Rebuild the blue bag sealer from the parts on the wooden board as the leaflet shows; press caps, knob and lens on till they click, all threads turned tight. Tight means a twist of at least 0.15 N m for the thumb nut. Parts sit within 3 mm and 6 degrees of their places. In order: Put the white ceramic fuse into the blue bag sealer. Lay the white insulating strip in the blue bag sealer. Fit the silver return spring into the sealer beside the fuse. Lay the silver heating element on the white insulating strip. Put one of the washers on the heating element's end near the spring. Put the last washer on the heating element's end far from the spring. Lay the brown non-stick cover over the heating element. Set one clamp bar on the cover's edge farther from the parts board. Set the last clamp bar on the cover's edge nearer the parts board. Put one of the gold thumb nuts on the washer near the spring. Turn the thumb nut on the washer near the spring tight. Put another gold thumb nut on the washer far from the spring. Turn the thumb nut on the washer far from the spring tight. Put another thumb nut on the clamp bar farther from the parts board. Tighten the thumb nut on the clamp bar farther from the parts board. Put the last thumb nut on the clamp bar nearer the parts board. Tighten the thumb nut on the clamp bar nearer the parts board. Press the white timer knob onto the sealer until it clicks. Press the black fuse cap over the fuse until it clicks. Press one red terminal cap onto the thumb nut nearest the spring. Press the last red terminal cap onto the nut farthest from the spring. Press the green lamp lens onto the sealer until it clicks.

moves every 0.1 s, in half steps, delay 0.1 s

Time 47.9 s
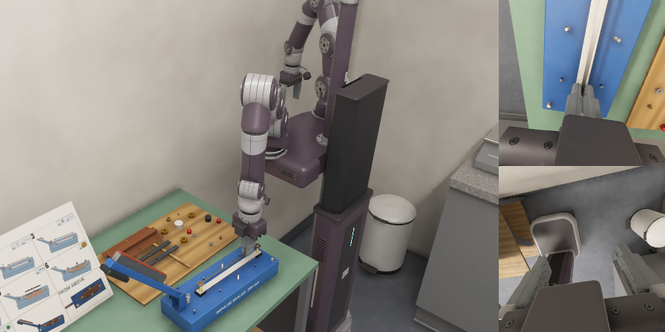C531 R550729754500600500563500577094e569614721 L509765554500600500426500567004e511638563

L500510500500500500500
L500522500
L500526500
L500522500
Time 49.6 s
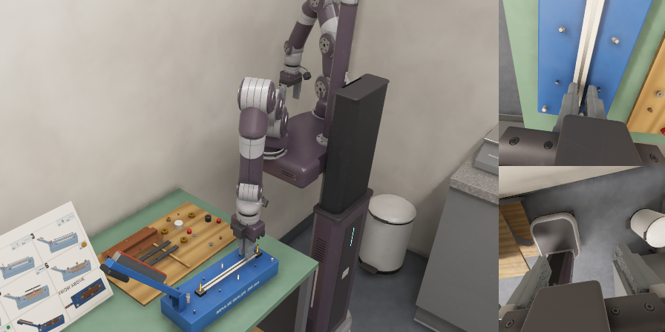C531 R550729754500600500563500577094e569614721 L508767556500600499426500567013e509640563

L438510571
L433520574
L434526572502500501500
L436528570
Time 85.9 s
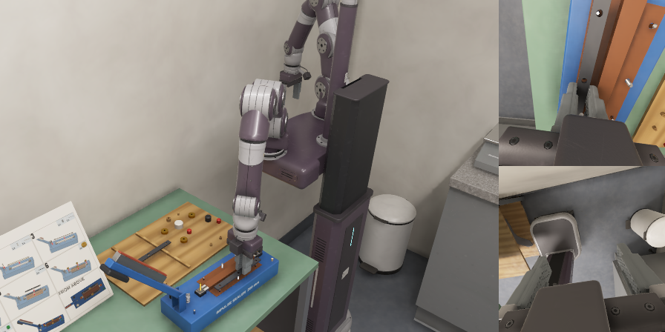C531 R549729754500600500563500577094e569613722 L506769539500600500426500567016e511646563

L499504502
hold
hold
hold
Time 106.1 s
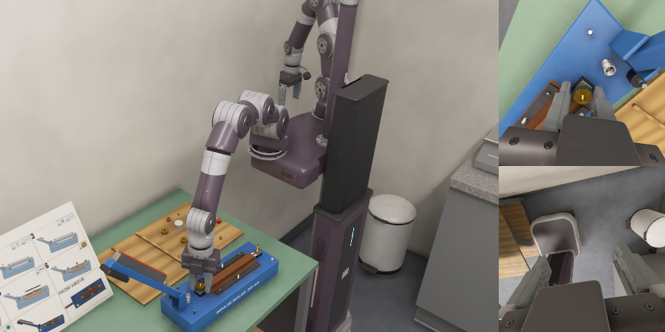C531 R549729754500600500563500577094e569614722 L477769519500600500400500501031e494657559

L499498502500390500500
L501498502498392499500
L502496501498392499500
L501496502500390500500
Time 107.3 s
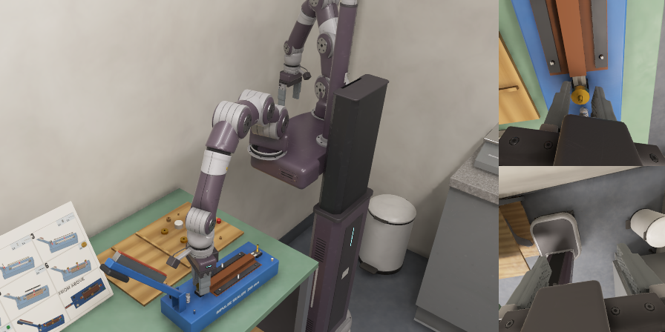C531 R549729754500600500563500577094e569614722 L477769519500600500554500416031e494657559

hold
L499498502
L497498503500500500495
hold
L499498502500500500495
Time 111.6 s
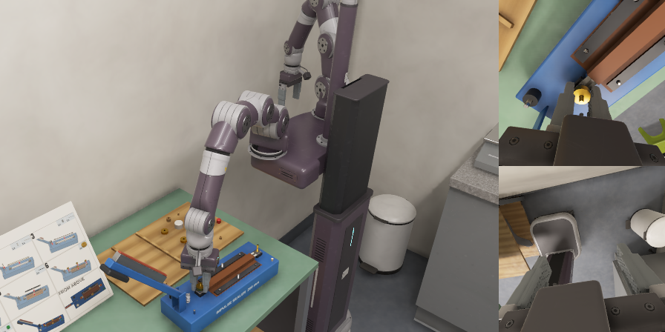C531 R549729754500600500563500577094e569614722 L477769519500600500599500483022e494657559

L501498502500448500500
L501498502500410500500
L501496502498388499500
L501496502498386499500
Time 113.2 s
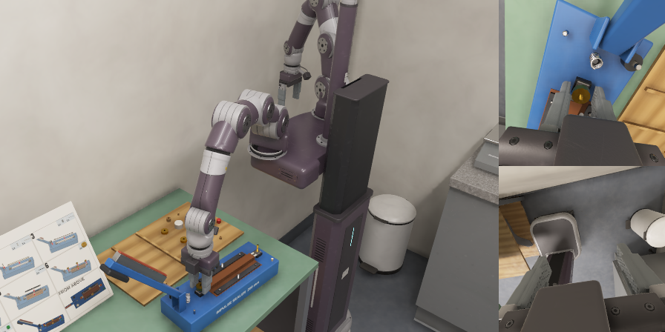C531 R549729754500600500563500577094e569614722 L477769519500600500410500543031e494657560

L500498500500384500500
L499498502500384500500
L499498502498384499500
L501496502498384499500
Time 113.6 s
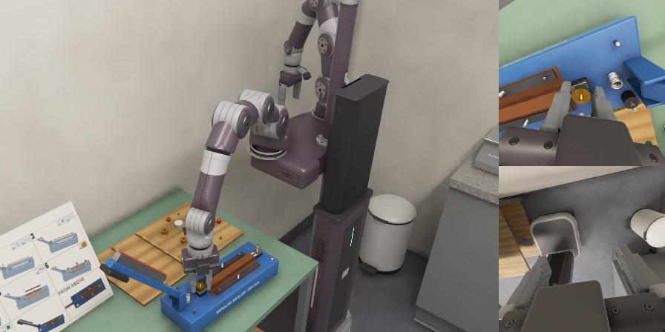C531 R549729754500600500563500577094e569614722 L477769519500600500408500462031e494657560

L501496502500386500500
L501498502500386500500
L501500502500384500500
L499498502500384500500
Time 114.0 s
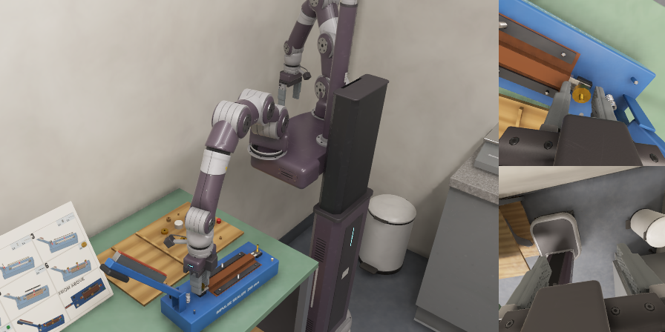C531 R549729754500600500563500577094e569614722 L477769519500600500466500406031e494657560

L500498500498384499500
L502498501498390499495
L501498502500426500500
L501496502500468500495
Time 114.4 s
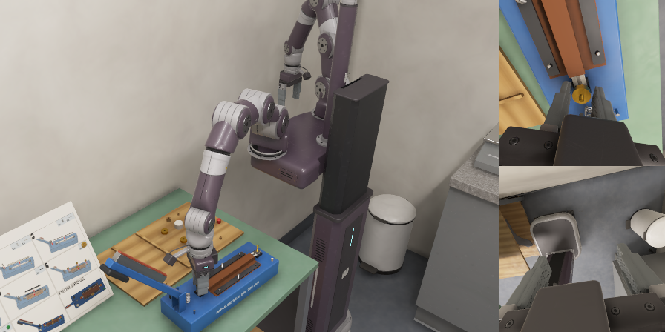C531 R549729754500600500563500577094e569614722 L477769519500600500546500411026e494657560

L499496502500498500500
L499498502500520500495
L499498502500558500500
Re501500498 L499498502500594500500e497496495
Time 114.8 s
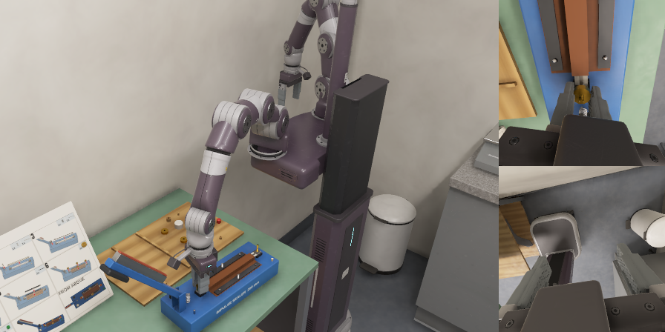C531 R549729754500600500563500577094e569614722 L477769519500600500553500415023e494657560

L499498502500612500500
L499498502500614500500
L499498502502614501500
L499498502502616501500
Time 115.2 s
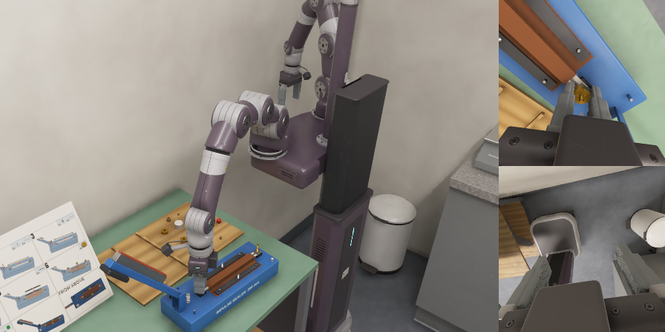C531 R549729754500600500563500577094e569614722 L477769519500600500482500402022e494657559

L499498502502618501500
L499498502500616500500
L499498502502614501500
L499498502502616501500
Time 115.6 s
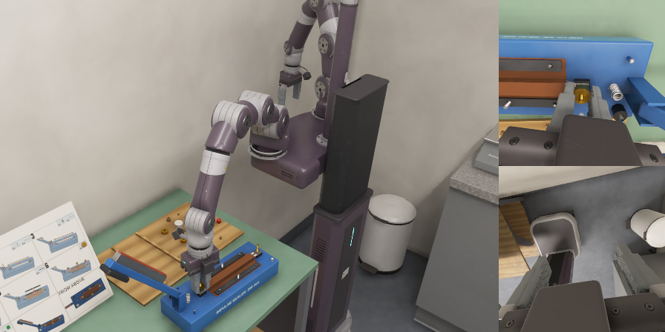C531 R549729754500600500563500577094e569614722 L477769519500600500415500447022e494657559

L501498502500616500500
L499498502500616500500
L499498502502616501500
L499498502502616501500
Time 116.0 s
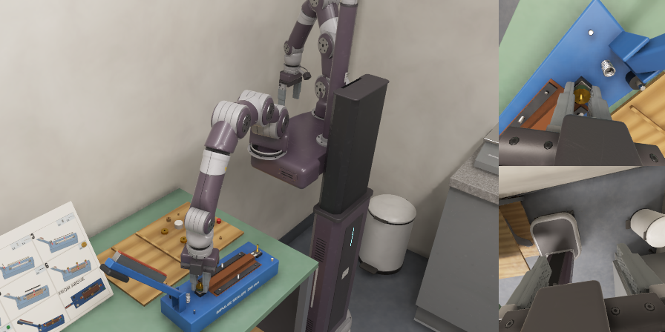C531 R549729754500600500563500577094e569614722 L477769519500600500407500538022e494657559

L499498502499614502500
L499498502499614502500
L501498502502616501500
L501498502502616501500
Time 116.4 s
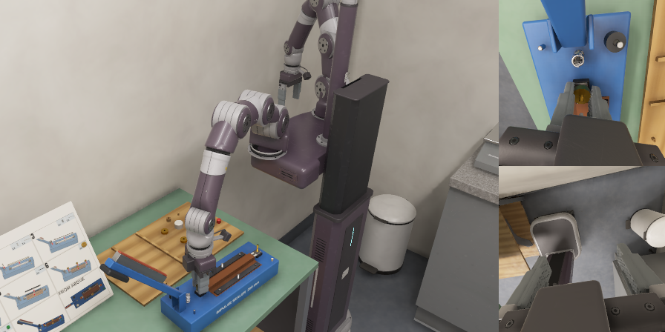C531 R549729754500600500563500577094e569614722 L477769519500600500456500590022e494657559

L501498502500616500500
L499498502500616500500
L499498502502616501500
L499498502500616500500
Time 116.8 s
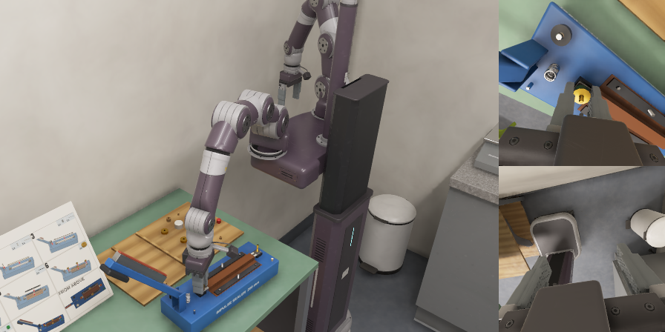C531 R549729754500600500563500577094e569614722 L477769519500600500537500593022e494657559

L499498502500614500500
L499498502500616500500
L501498502502616501500
L499498502502606501500
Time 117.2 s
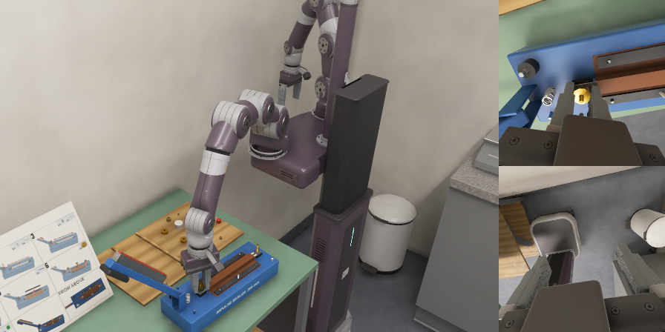C531 R549729754500600500563500577094e569614722 L477769519500600500597500525022e494657560

L499498502500570500500
hold
L499498502499504502500
hold
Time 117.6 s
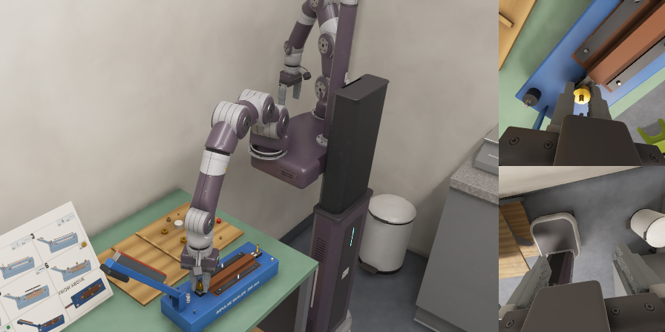C531 R549729754500600500563500577094e569614722 L477769519500600500599500484022e494658560

hold
L499496502500496500510
L499496502500486500509
L501498502500448500500
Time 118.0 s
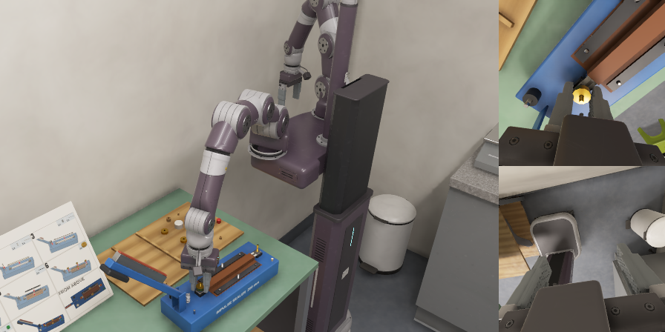C531 R549729754500600500563500577094e569614722 L477769519500600500599500485032e494657560

L501498502500410500500
L501498502500388500500
L502498501498384499500
L502498501498384499500
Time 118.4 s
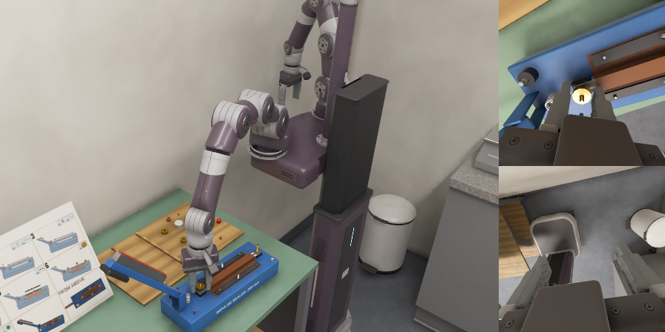C531 R549729754500600500563500577094e569614722 L477769519500600500592500538031e494657560

L501498502500384500500
L501498502500384500500
L501498502500384500500
L499498502498384499500
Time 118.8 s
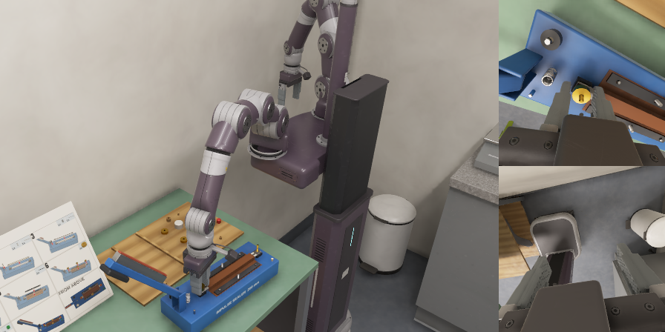C531 R549729754500600500563500577094e569614722 L477769519500600500533500594031e494657560

L499498502500386500500
L499498502500384500500
L501498502500384500500
L501496502500384500500
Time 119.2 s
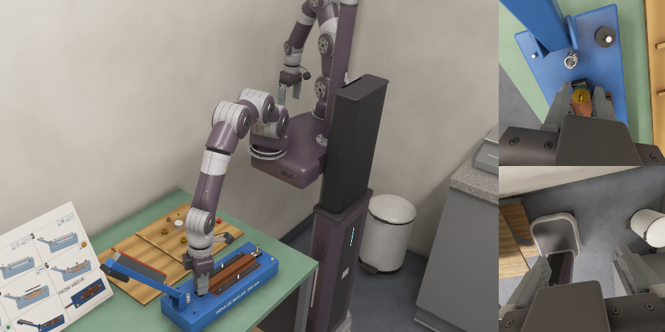C531 R549729754500600500563500577094e569614722 L477769519500600500443500582031e494657560

L501496502500384500500
Re501500498 L502496501500386500500e497496495
L500498500500384500500
L501500502501384498500
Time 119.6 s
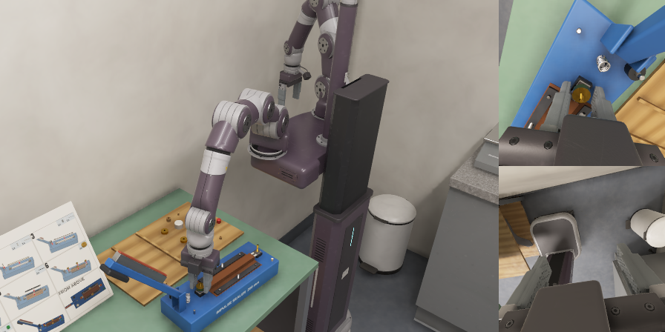C531 R549729754500600500563500577094e569614722 L477769519500600500403500524031e494657559

L501498502501386498500
L501498502498386499500
L501498502498384499500
L501498502500384500500
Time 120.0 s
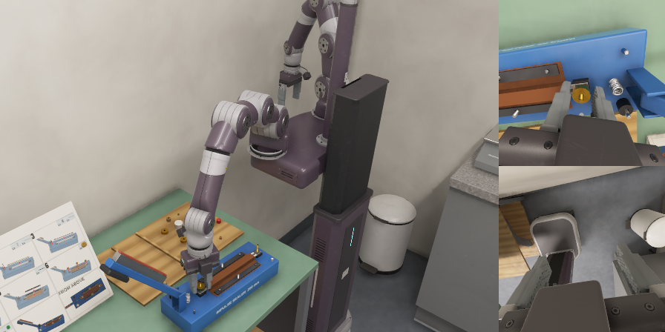C531 R549729754500600500563500577094e569614722 L477769519500600500417500444031e494657559

L499498502500384500500
L499498502498382499500
L499496502498386499500
L501496502498384499500
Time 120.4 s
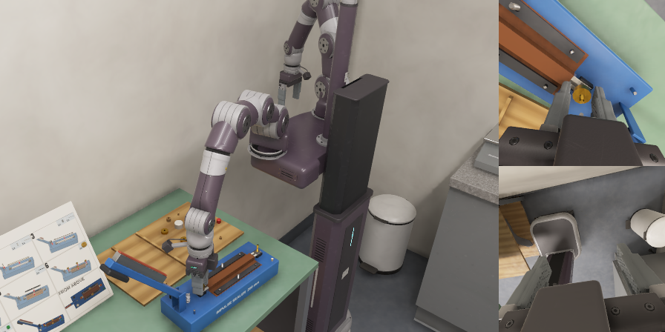C531 R549729754500600500563500577094e569614722 L477769519500600500486500401031e494657559

L502498501500392500495
L500498500500426500500
L499498502500468500495
L499498502498498499500
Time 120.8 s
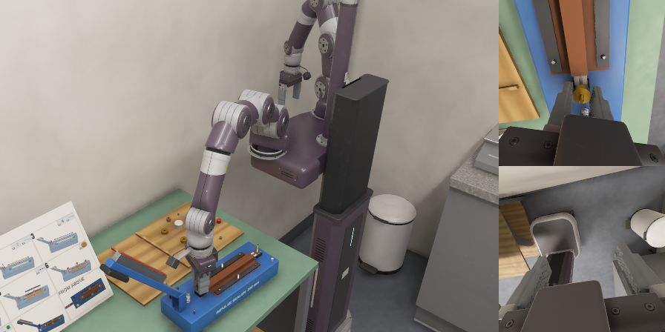C531 R549729754500600500563500577094e569614722 L477769519500600500557500418023e494657559

L501498502500520500495
L501498502500556500500
L501498502500592500500
L501498502500612500500
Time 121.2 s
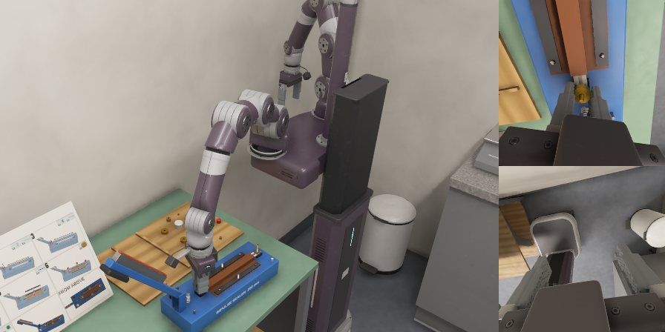C531 R549729754500600500563500577094e569614722 L477769519500600500542500409023e494657559

L501498502500616500500
L501498502502616501500
L501498502502614501500
L501498502502614501500
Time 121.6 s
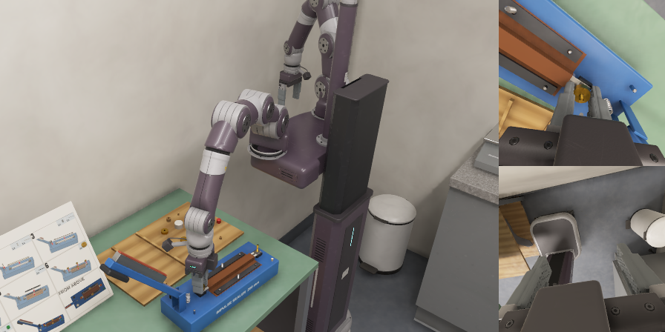C531 R549729754500600500563500577094e569614722 L477769519500600500462500407022e494657560

L501498502502616501500
L501498502502618501500
L501498502500614500500
L499498502500614500500
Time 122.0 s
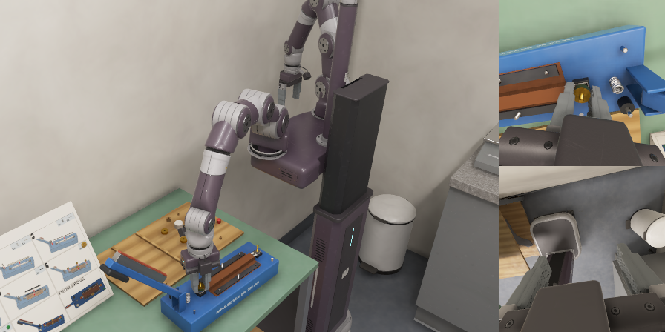C531 R549729754500600500563500577094e569614722 L477769519500600500406500466022e494657560

L499498502500616500500
L499498502502616501500
L499498502502616501500
L499498502500616500500
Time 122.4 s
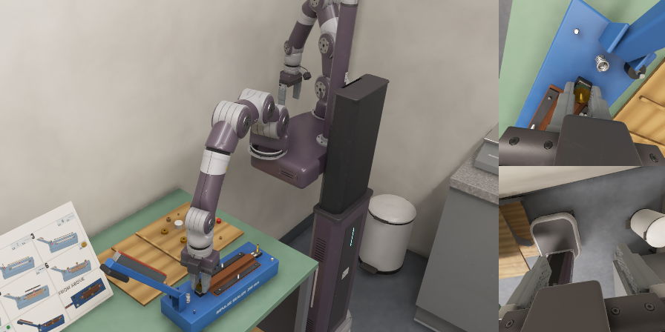C531 R549729754500600500563500577094e569614722 L477769519500600500412500547022e494657560

L499498502499614502500
L499498502499614502500
L499498502500614500500
L499498502500616500500
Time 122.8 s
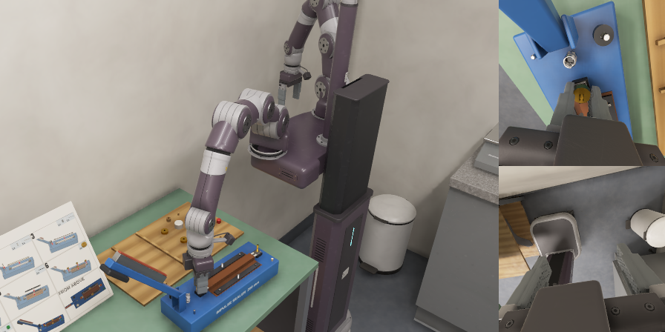C531 R549729754500600500563500577094e569614722 L477769519500600500475500597022e494657560

L499498502502616501500
L499498502502614501500
L499498502502616501500
L499498502500616500500
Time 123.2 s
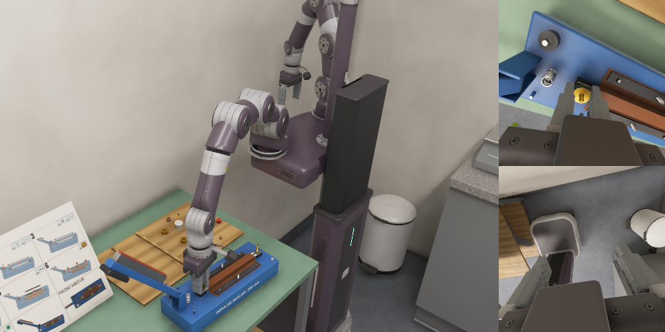C531 R549729754500600500563500577094e569614722 L477769519500600500555500584022e494658560

L499498502500614500500
L499498502500616500500
Re501500498 L499498502502608501500e499494496
L499498502502570501500
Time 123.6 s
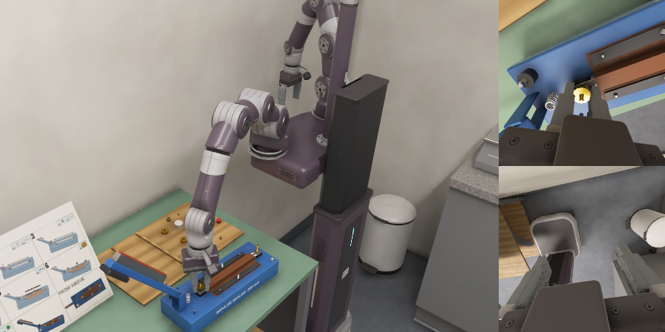C531 R549729754500600500563500577094e569614722 L477769519500600500599500515022e494658560

hold
L501498502499504502500
hold
hold
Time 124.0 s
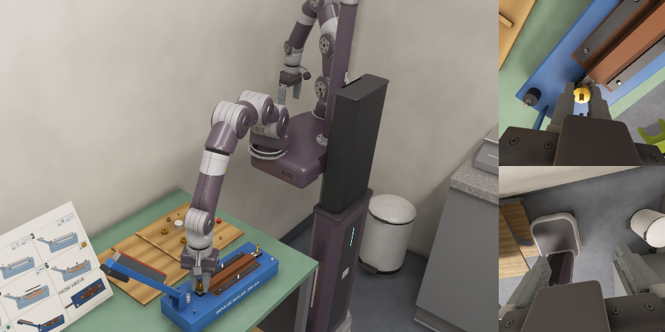C531 R549729754500600500563500577094e569614721 L477769519500600500599500484022e494657559

L501498502500496500510
L501498502500486500509
L499498502500448500500
L499498502500408500500
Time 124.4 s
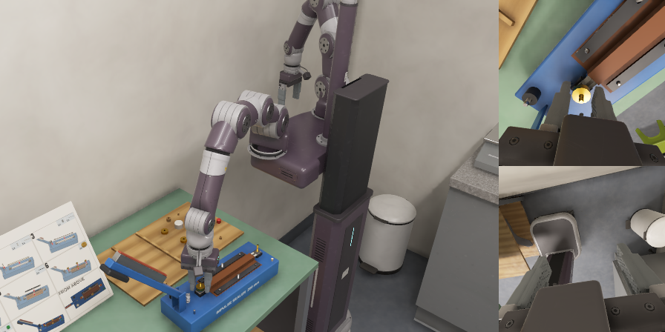C531 R549729754500600500563500577094e569614721 L477769519500600500599500488031e494657559

L501498502500388500500
L501498502498384499500
L501498502498386499500
L499498502500386500500
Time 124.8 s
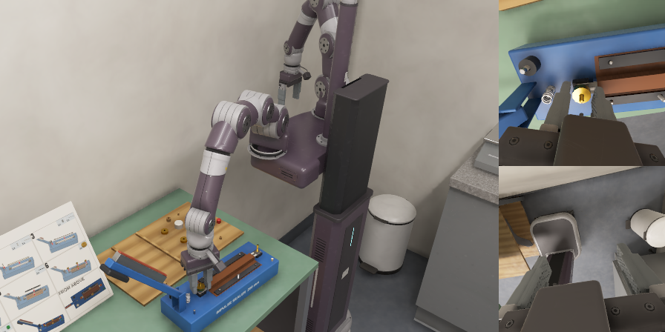C531 R549729754500600500563500577094e569614721 L477769519500600500582500558031e494657559

L499496502500386500500
L501496502500384500500
L502498501500384500500
L502498501500384500500
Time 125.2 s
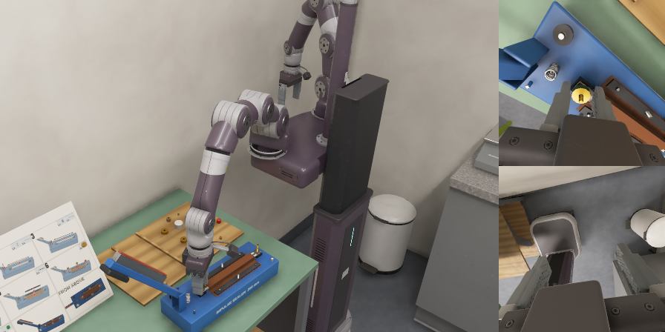C531 R549729754500600500563500577094e569614721 L477769519500600500513500599031e494657559

L499498502501384498500
L499496502501386498500
L499498502498386499500
L501498502498384499500
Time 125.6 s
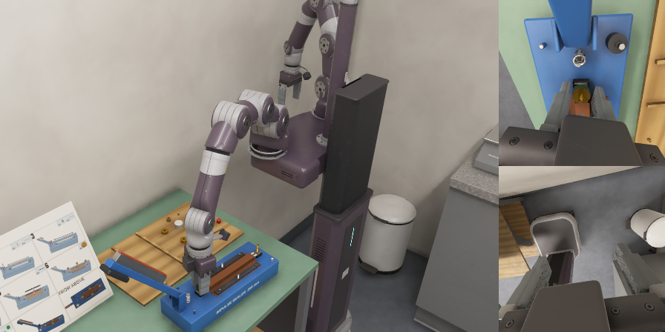C531 R549729754500600500563500577094e569614721 L477769519500600500427500569031e494657559

L501498502500384500500
L502498501500386500500
L501498502500384500500
L499498502498384499500
